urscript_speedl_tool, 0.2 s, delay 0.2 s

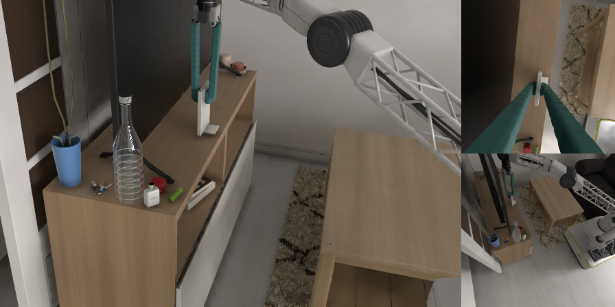R -51 693 1618, 0 100 0, 97 0 -23, 13. Camera 840, 3 49 87, 100 -6 0

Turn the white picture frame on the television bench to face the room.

speedl(in_tool([0.000, 0.000, 0.000, 0.00, 0.00, 0.00]), a=5)
rq_move(254)
